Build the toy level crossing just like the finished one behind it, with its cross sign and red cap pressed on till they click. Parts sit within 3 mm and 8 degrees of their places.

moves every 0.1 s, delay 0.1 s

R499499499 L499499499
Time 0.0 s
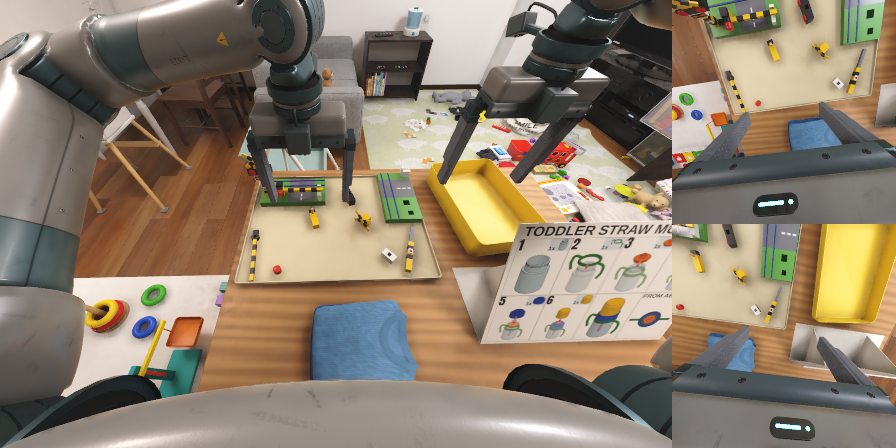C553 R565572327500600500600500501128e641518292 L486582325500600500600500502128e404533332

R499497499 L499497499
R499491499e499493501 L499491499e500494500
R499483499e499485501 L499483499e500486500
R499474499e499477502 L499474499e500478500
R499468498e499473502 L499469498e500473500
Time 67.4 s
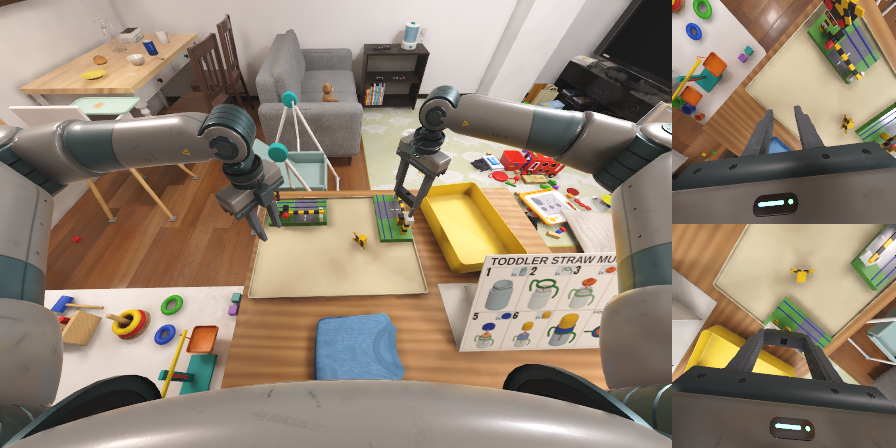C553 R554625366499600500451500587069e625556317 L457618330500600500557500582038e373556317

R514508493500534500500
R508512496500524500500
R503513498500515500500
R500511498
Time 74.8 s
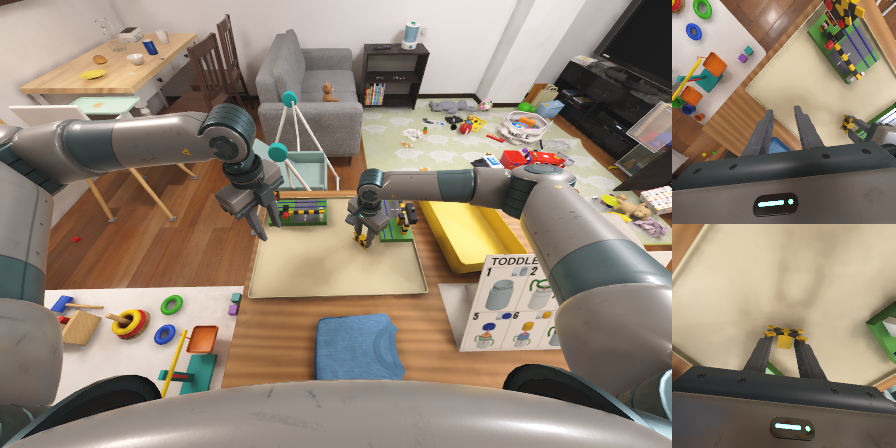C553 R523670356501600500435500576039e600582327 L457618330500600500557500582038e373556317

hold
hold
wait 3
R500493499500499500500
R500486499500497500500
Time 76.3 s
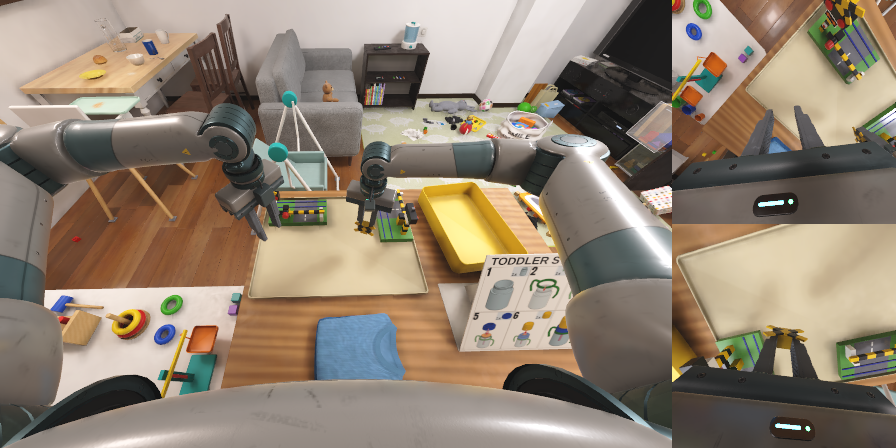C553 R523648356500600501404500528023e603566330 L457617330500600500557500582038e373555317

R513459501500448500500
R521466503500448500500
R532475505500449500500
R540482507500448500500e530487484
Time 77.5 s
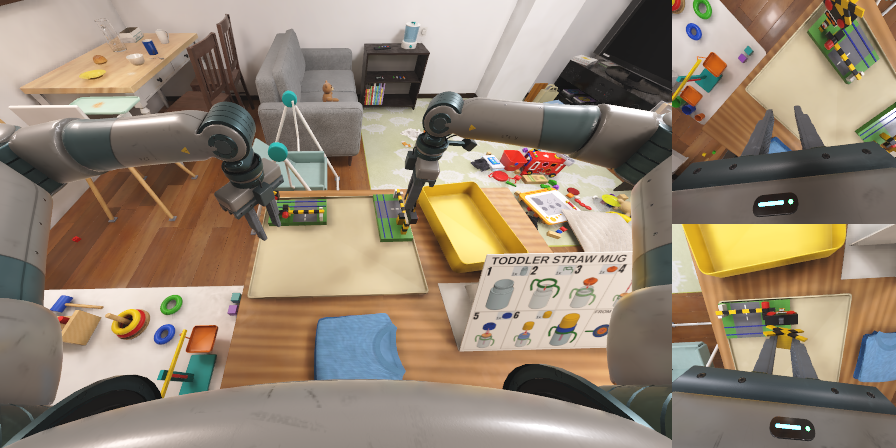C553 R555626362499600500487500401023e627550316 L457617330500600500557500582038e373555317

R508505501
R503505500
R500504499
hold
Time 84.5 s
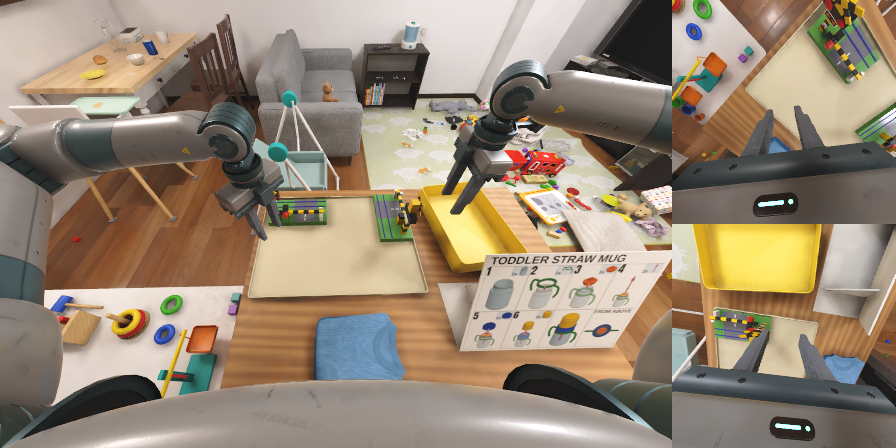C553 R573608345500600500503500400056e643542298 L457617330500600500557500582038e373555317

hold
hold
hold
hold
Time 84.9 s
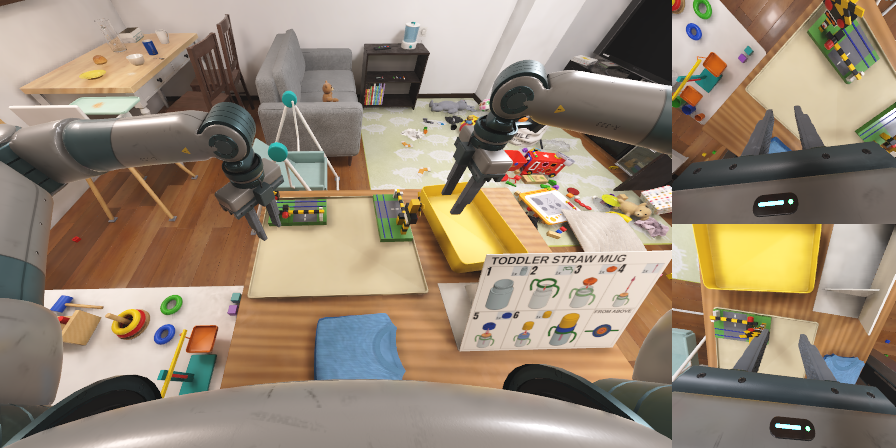C553 R573608345500600500503500400056e643542298 L457617330500600500557500582038e373555317

done
